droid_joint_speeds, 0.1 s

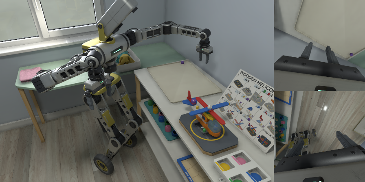R joints 135 82 -106 110 106 -114 31, 331 -399 339, 0 0 -100, 0 -100 0, 110. L joints 101 57 -102 64 88 -88 -102, 525 478 214, 5 15 -99, -95 33 0, 46. Torso joints 393. Base. Camera 930 -933 917, -49 67 -57, 82 56 -4

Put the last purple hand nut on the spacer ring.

[0.00, -0.01, 0.00, 0.00, 0.00, 0.00, 0.00, 0.00, -0.07, 0.29, 0.02, 0.12, 0.01, 0.02, 0.37, 0.58, 0.000, 0.000, 0.000, 0.00]
